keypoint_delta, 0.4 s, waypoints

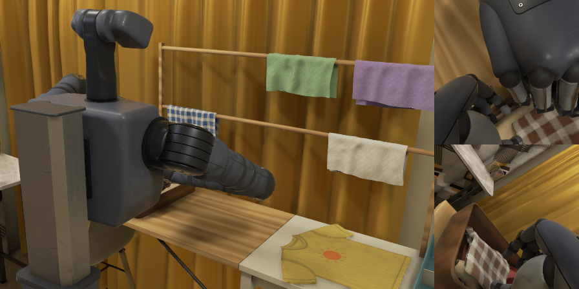R -244 594 1429, -12 84 53, -75 -42 50, 19, tips 15 23 124, 15 71 125, 6 43 74, -10 40 66, -21 39 59. L -201 594 1496, -32 91 27, -76 -42 50, 18, tips 15 -24 124, 15 -70 125, 6 -43 74, -10 -40 66, -22 -39 59. Base. Camera 680, 1 28 96, 100 -4 0

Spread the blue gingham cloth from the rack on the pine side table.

R514453499519507486510511493t500500500i500500500m500500500l499500500 L508454500513509493522506487t500501500i500499500m500500500r500500499l500500500 B500500500
